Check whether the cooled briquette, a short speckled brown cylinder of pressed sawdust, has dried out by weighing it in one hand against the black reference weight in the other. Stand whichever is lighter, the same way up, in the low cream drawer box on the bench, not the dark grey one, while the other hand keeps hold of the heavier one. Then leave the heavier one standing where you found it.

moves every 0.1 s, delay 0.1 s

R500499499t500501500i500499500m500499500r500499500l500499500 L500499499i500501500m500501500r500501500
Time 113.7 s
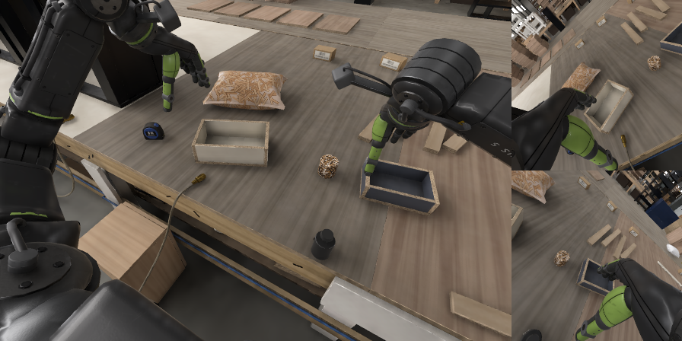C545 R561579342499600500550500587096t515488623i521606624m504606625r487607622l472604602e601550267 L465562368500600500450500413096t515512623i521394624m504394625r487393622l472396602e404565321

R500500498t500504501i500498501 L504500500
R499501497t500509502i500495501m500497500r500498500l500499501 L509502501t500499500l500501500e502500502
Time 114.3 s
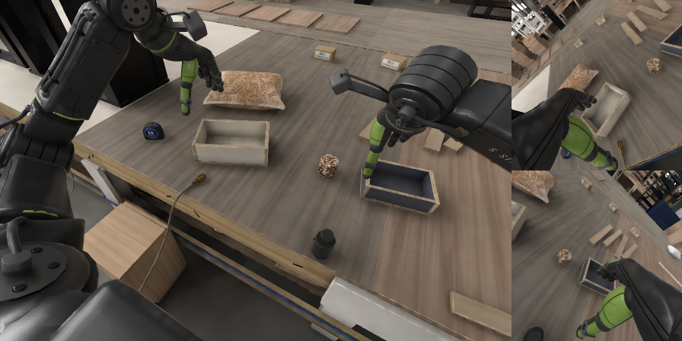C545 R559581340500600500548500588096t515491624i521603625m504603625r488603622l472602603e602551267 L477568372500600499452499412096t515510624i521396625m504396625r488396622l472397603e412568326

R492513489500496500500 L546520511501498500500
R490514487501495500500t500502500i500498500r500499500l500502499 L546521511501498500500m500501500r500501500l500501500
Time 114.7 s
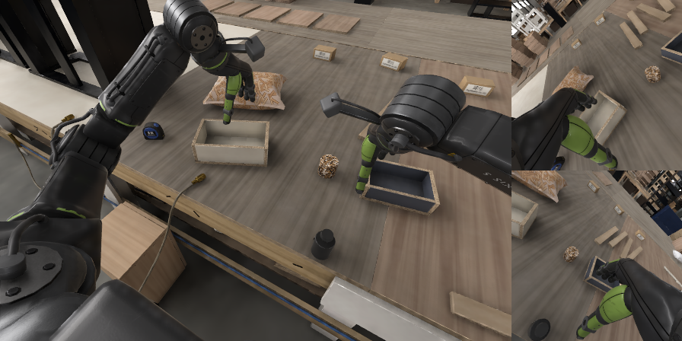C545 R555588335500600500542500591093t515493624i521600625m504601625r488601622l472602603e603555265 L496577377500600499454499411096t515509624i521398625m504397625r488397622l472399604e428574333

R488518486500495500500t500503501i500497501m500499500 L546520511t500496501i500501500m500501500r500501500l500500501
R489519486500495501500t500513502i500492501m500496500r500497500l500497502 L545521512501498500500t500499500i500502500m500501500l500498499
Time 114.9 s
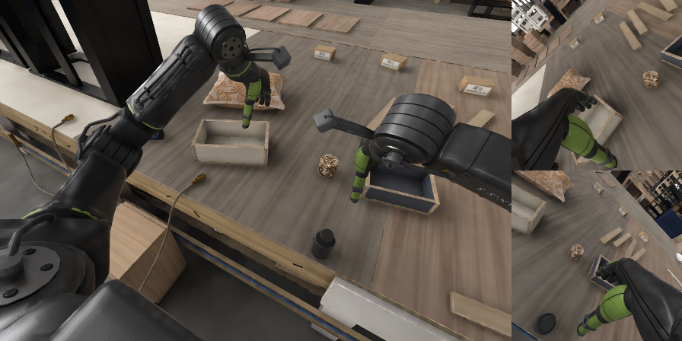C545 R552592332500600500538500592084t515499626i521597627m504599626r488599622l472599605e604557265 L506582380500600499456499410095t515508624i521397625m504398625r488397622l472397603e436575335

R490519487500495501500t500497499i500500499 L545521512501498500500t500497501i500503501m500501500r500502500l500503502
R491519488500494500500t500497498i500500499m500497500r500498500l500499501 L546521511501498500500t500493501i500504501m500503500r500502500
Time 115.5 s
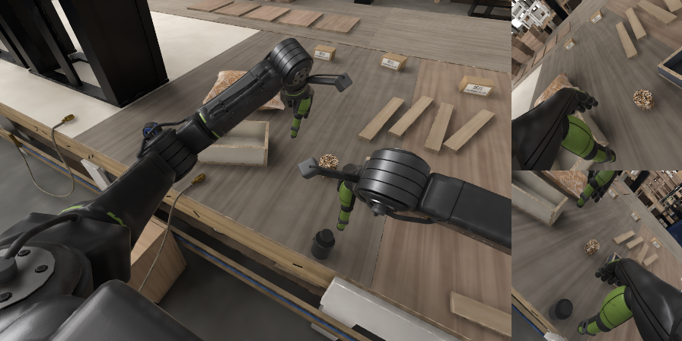C545 R545606326500600500527500596083t515498625i521595626m504595625r488595622l473595607e605565262 L535596388500600499461499408083t515500626i521403626m504401625r488400622l472401605e462578336

R495522493500495500500t500508501i500497500m500498500e502516494 L545522511501498500500t500502499i500500499r500501500l500501500
R496522494500495500500t500500499m500498500r500497500l500498501 L543525511501498500500t500494500i500504500m500502500r500502500l500501501
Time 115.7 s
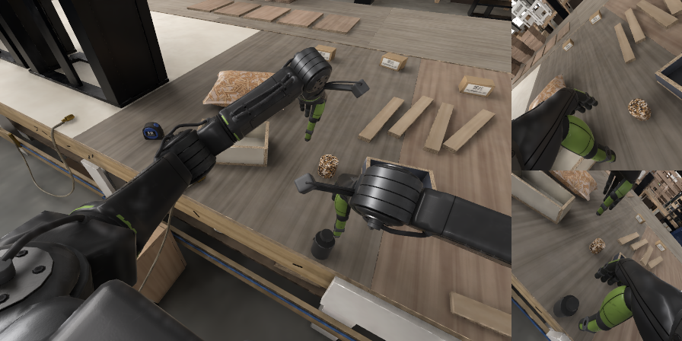C545 R544611324500600500523500597079t515501625i521594626m504595625r488594622l472594607e605568261 L545601390499600499462499407086t515503625i521402626m504401625r488401622l472401605e471577334

R497521495500495500500m500497500 L540529510501498499500t500498500i500501500
R498518497500496500500t500499499i500497500m500497500r500498500l500498501 L534535509501498499500t500502499
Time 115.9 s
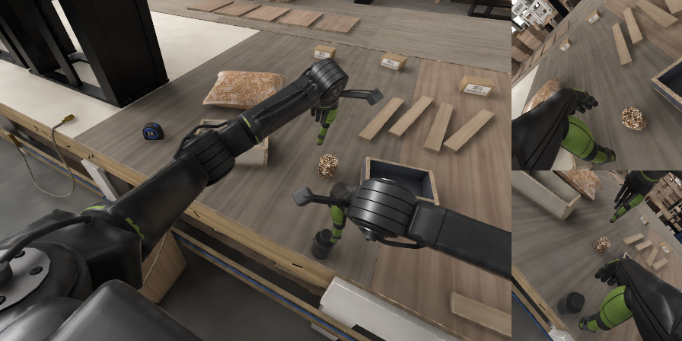C545 R544616324500600500519500598075t515502625i521592626m504593625r488592622l472594607e605571260 L554607393500600499464499407080t515499625i521404626m504402625r488402621l472402605e480576332

R498515498t500501500i500499500m500499500 L525538507501498500500m500501500r500501500
R498511499500499500500t500512500i500494500m500496500 L517540505500498500500
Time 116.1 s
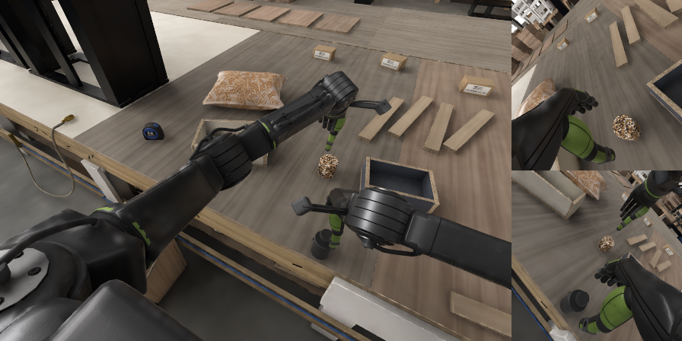C545 R543619323500600500518500598074t515502625i521591626m504591625r488592622l472592608e605572259 L560616394499600500465499406083t515502624i521404626m504403625r488402621l472402606e488575329

R499508498t500505500i500499500m500498500 L509532503t500501500
R499505499t500514500i500494500m500495500 L503522501501499499500
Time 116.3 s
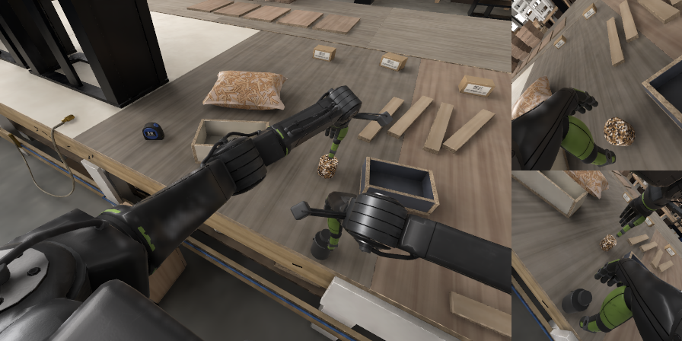C545 R543621323500600500517500599065t515509625i521588626m504589625r488591622l472592608e605573259 L563623395499600499466499406084t515503624i521404626m504403625r488403621l472402606e493575326

R499502499t500494499i500502499m500501500 L499511500
L498504499
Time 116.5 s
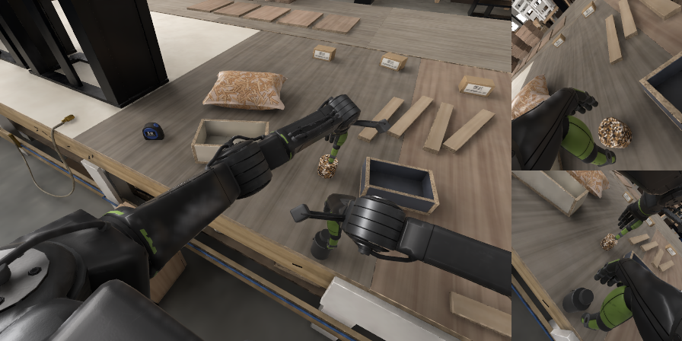C545 R543622323500600500517500599060t515513625i521586626m504588625r488591622l472592608e605574259 L563626395500600500466500406084t515503624i521404626m504403625r488403621l472402606e493577325

Rt500491500i500504500
Rt500496500 L499499499
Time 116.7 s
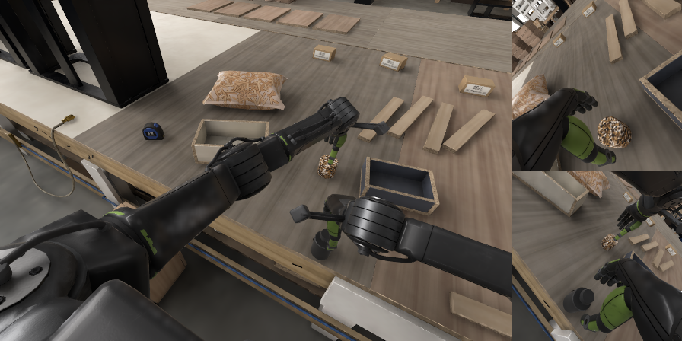C545 R543622323500600500517500599070t515505624i521590625m504590625r488591622l472592608e605574259 L563626395500600500466500406084t515503624i521404626m504403625r488403621l472402606e493577326

hold
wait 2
R500497499 L499498498
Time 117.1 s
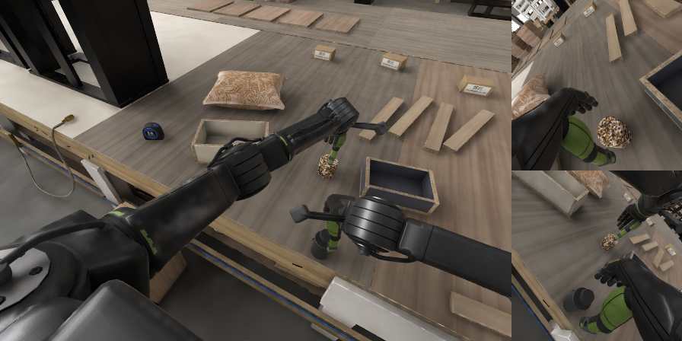C545 R543622323500600500517500599072t515504624i521591626m504590625r488591622l472592608e605574259 L563627395500600500466500406084t515503624i521404626m504403625r488403621l472402606e493577326

L499497498
hold
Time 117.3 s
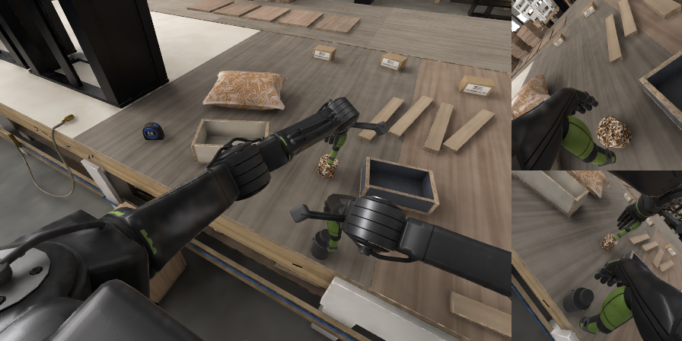C545 R543622323500600500517500599072t515503624i521591626m504590625r488591622l472592608e605574259 L563626395500600500466500406084t515503624i521404626m504403625r488403621l472402606e493577326

hold
R499500500t500501500m500499500r500499500l500498501 L500499499t500498500i500501500m500501500r500501500l500499499
R499503500t500505500i500496500m500495500r500495500l500492501 L500502499t500487500i500511500m500512500r500512500l501508503
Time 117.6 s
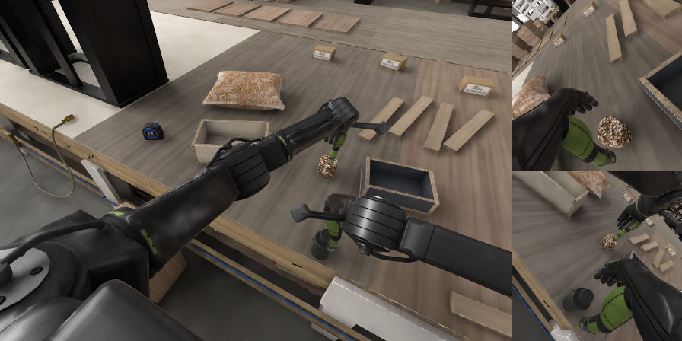C545 R543622323500600500517500599072t515504624i521591626m504590625r488591622l472592608e605574259 L563626395500600500466500406084t515503624i521404626m504403625r488403621l472402606e493577326

R499508500 L499505498l501506503
R500516500t500505500m500495500r500495500 L499511498t500488500i500511500m500512500r500512500l501514503
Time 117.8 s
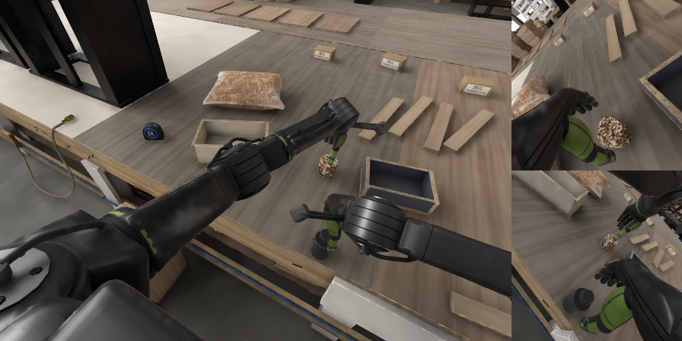C545 R543623323500600500517500599067t515506624i521589626m504587625r488589622l472587609e604574259 L563627395500600500466500406072t515496625i521410626m504409625r488409622l472405607e493578325

R500523501t500505500i500496500m500495500r500495500l500496500 L499517498t500489500i500511500m500511500r500511500
R501527502i500496500m500495500r500495500l500495500 L499519498t500497500i500502500m500501500r500505500l500508501
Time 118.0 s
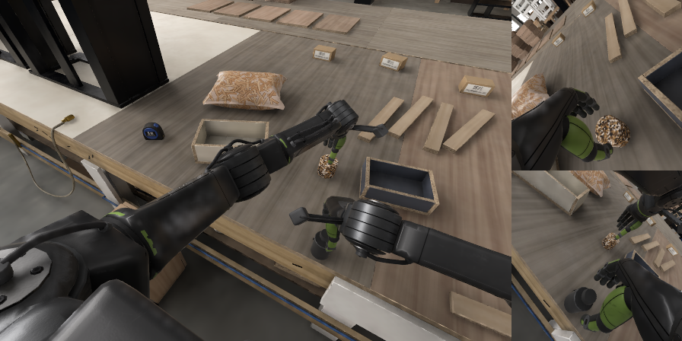C545 R543627323500600500517500599062t515508624i521587626m504585625r488586622l472584609e604577258 L563630395500600500466500406059t515490624i521416626m504416625r488416622l473413609e494579325

R500526502t500504500i500496500m500495500r500495500l500495500 L499518498t500487499i500506500m500503500r500505500l500504500
R500520501t500504500i500496500m500495500r500495500l500495500 L499513498t500498500i500501500m500504500r500503500l500504500
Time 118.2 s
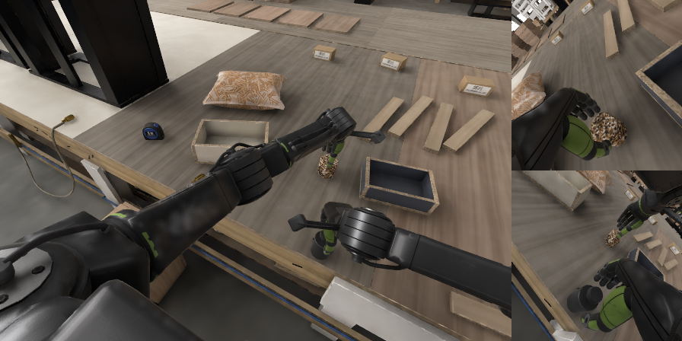C545 R543633324500600499517501599057t515511624i521584626m504581625r488583622l472581609e603580258 L563634395500600500466500406053t515487624i521419626m504419625r488420622l473417609e494579324

R500511501t500504500i500495500m500495500r500495500l500495500 L499511498t501492500i500506500m500504500r500505500l500506500
R500504500t500504500m500495500r500495500l500495500 L499506498t502492499i500507499
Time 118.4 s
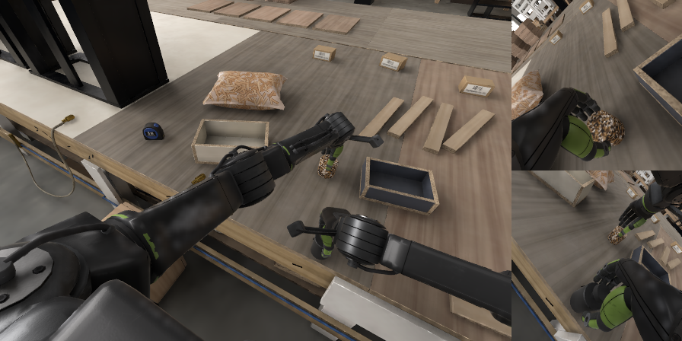C545 R543637325500600500517500599052t515513624i521582626m504579625r488580622l472578609e603581258 L563637395500600500466500406054t514487624i521418626m504419626r488422622l473420609e495580323

R500501499t500504500i500495500m500495500r500495500l500495500 Lt502490499
Rt500504500i500495500m499500500r500495500l500495500 Lt502488499i500507499m500504499
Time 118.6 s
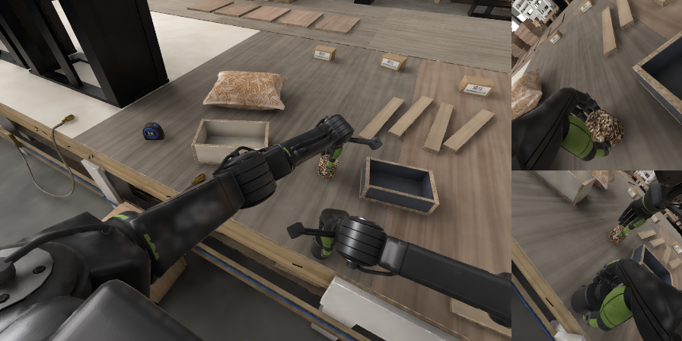C545 R543638325500600500517500599047t515515624i521579626m504576625r488577622l472575609e603581258 L563638395500600501466501406053t514487624i521419626m504419626r488425622l473423609e495580323

Rt500499500i500494500r500495500l500495500 L499501498
Rt500505499i500497499m500498499r500496500l501500500 Lt502487499i499509499m500505499
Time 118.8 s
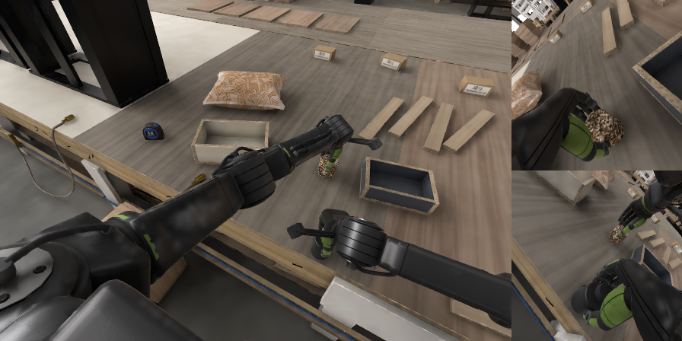C545 R543638324500600500517500599046t515516625i521577626m504576625r488574622l472572609e603581258 L563638395500600501466501406053t514487624i521419625m504419625r488425622l473424609e495580323

Rt501517497i500491498m501494499l500502500 Lt502485498
Rt502529493i500486497m501491498l500502500
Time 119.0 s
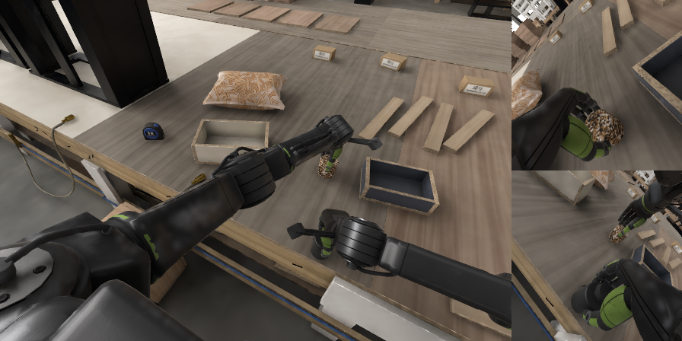C545 R543638324500600500517500599044t515517624i521576625m504575625r488571622l473572609e603581258 L563638395500600500466500406053t514487624i521419625m504419625r488425622l473424609e495580323

Rt502532492i499483497m500491498 Lt503483498i500510499m501506499
Rt502531491i499482496m500490497r500499500l500499500
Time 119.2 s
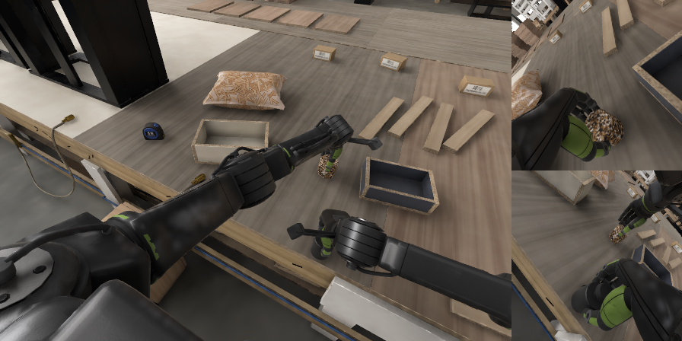C545 R543638324500600500517500599042t516518624i522576625m504575625r488571622l472572609e603581258 L563638395500600500466500406052t514487624i521419625m504419625r488425622l473424609e495580323

Rr500498500 Lt503481497i500512499
R500496501m501489497 L499498498
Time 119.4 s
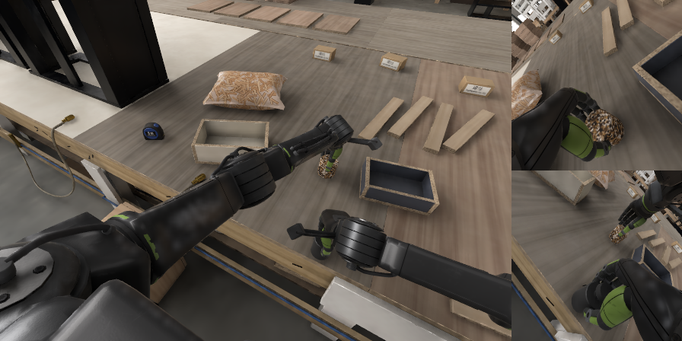C545 R543638324500600500517500599042t516519624i521576625m503575625r488570622l472572609e603581258 L563638395500600501466501406052t515486624i521419625m504419625r488425622l473424609e495580323

R500492501l500499500 L500495498t503479497i499513499m500507499
R500486501501500500500 L500488499t502478496i499514498
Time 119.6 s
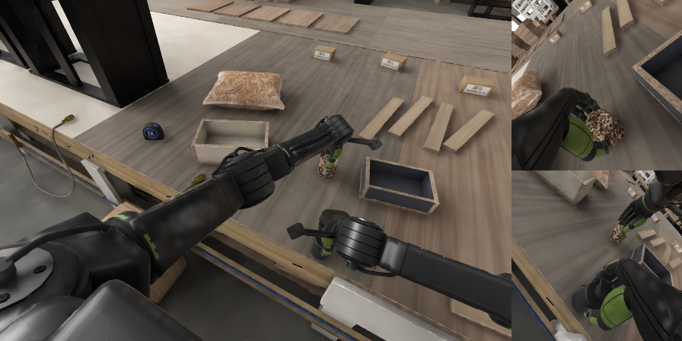C545 R543638324500600499517501598042t516519624i521576625m504575625r488569622l472571609e603581257 L563637394500600500466500406052t516486624i521419625m504419625r488425622l473424609e495580323

R499477500 L499479499
R499470499 L499472499t502476495i499515498m500508498
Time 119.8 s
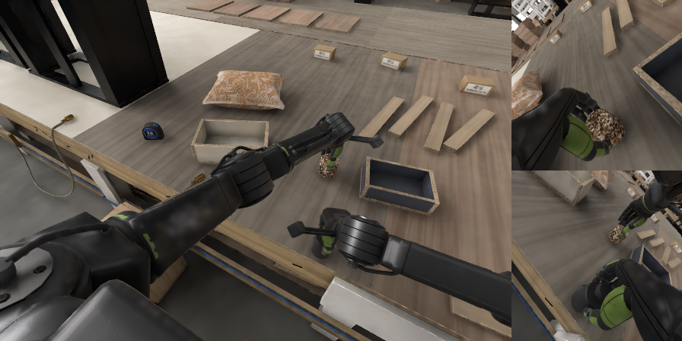C546 R543634324500600500517500598042t516519624i522576625m504575625r488569622l472571609e603579257 L562634394500600500466500406052t516486624i521419625m504419625r488425622l473424609e493580324

R499465499e503488503 L499470498t502475495i499516498
R500467499e502489503 L499471498t502474495i499517498m501509498
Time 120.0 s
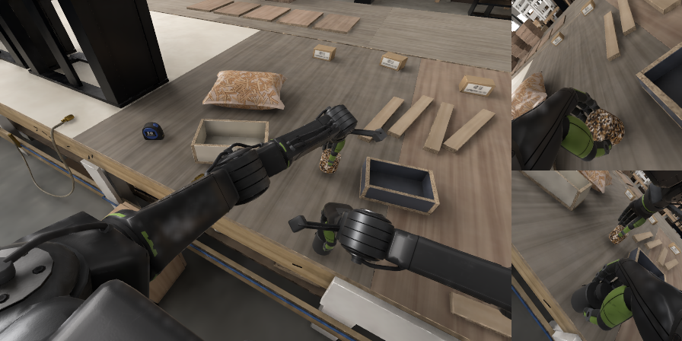C545 R543628324500600500517500599042t516519624i522576625m504575625r488569622l472571609e604577258 L563628394500600500466500406052t516486624i521419625m503419625r488425622l473424609e492579325

R500473499e502489503 L500476499t501473494e498489505
R499481500e501491503 L500483499t501472494i499518497
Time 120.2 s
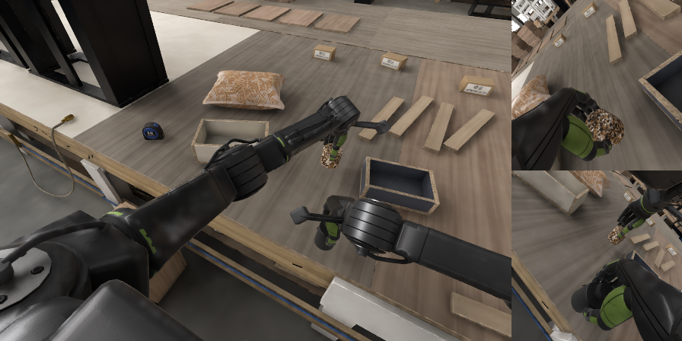C545 R543622324500600500517500599042t516519624i522576625m504575625r488569622l472571609e604575259 L563623394500600500466500406052t516486624i521419625m504419625r488425622l473424609e491577326

R499488500e501493502 L499489499t501470493i499519497m501510498
R499493499
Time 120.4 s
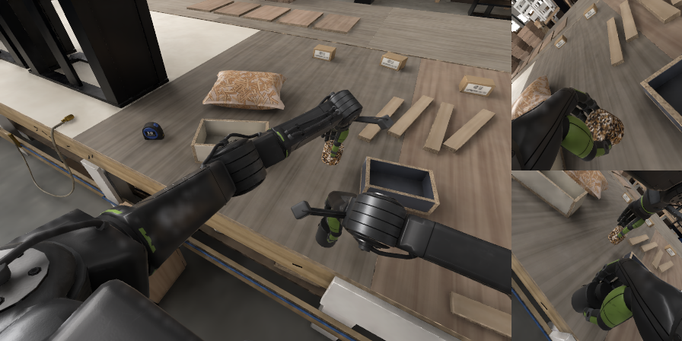C545 R543621324500600500517500599042t516519624i522576625m504575625r488569622l472571609e604573259 L563621394500600500466500406051t516486624i521419625m504419625r488425622l473424609e491576327

hold
R500496499 Lt502472494i500518497
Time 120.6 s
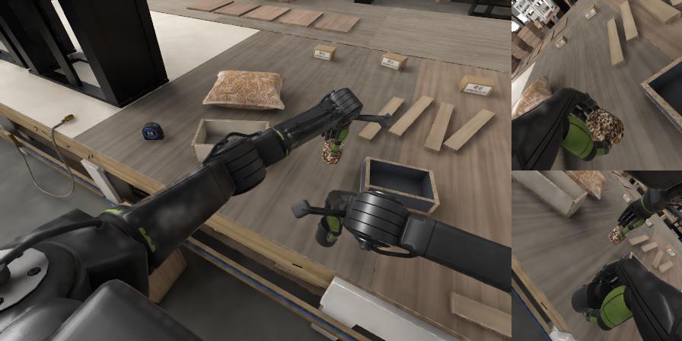C545 R543620324500600500517500599042t516519624i522576625m504575625r488569622l472571609e605573259 L563621394500600500466500406051t516486624i521419625m504419625r488425622l473424609e491576327

Lt502473494m500509498
Lt501474495i499517498
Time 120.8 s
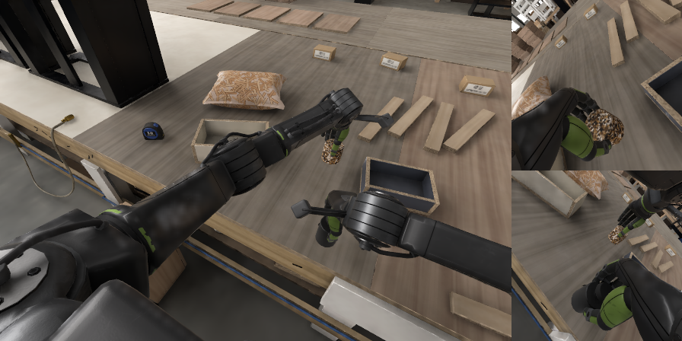C545 R543620324500600500517500599042t516519624i522576625m504575625r488569622l472571609e605573259 L563621394500600500466500406051t516486624i521419625m504419625r488425622l473424609e491576327

Lt501475495i499516498
Lt501476495m501508498
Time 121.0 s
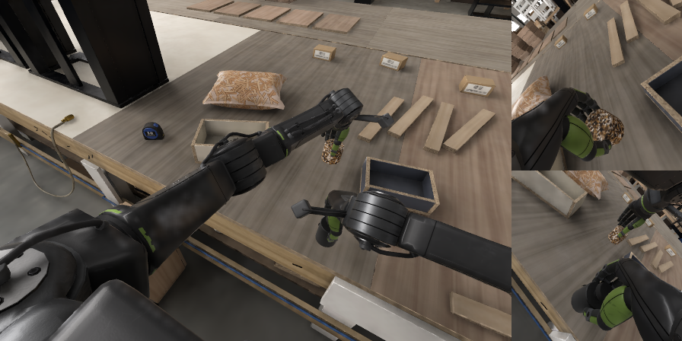C545 R543620324500600500517500599042t516519624i522576625m504575625r488569622l472571609e605573259 L563621394500600500466500406052t516486624i521419625m503419625r488425622l473424609e491576327

hold
L498497499t501477496i499515498
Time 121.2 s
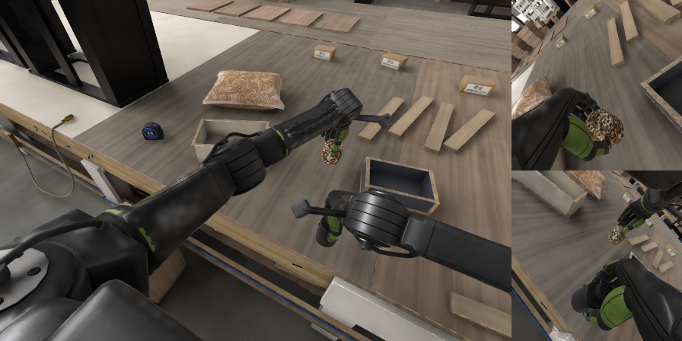C545 R543620324500600500517500599042t516519624i522576625m504575625r488569622l472571609e605573259 L563621394500600500466500406052t516486624i521419625m504419625r488425622l473424609e491576327

L495494500500498500500t501476496i499516498
L491490502500496500500
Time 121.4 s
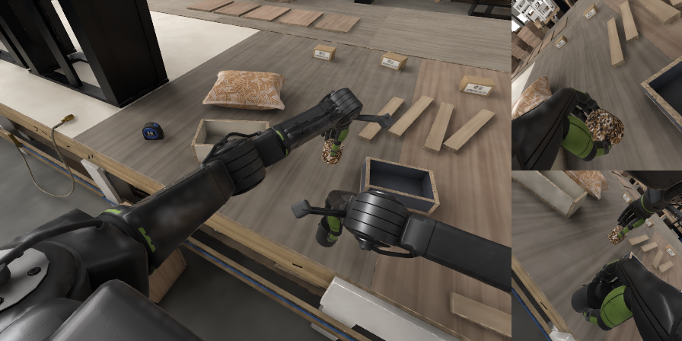C545 R543620324500600500517500599042t516519624i522576625m504575625r488569622l472571609e605573259 L562620394500600500467500406052t516486624i521419625m504419625r488425622l473424609e490576327

L483485505500493500500t501475495
L473481508500490500500
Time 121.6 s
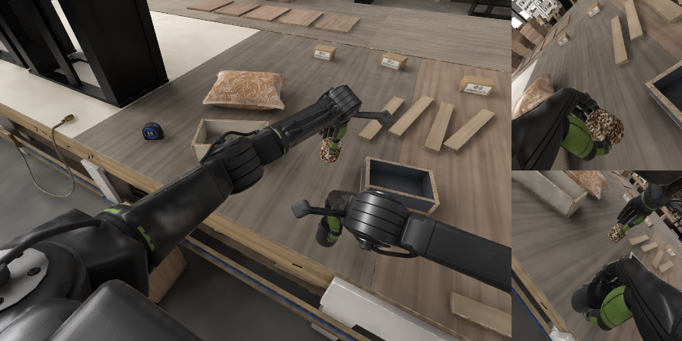C545 R543620324500600500517500599042t516519624i522576625m504575625r488569622l472571609e604573259 L559618396500600500472500404052t516486624i521419625m504419625r488425622l473424609e488575328

L462481512500486500500t501473494i499517497m500509498
L454483515500483500500
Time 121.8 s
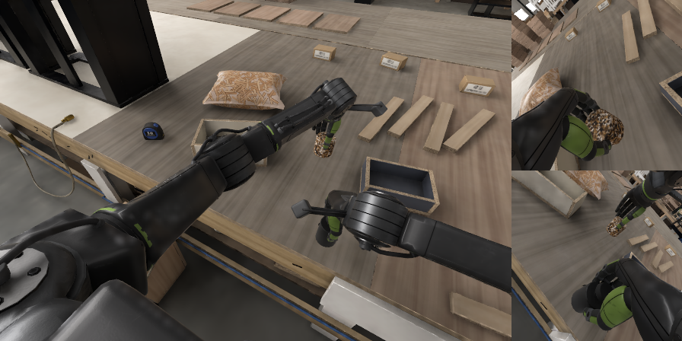C545 R543620324500600500517500599042t516519624i522576625m504575625r488569622l472571609e605573259 L551614398500600500481500402052t515486624i521419625m504419625r488425622l473424609e483576331

L450489517500482500500t502472494
L449494517500482500500t502473494
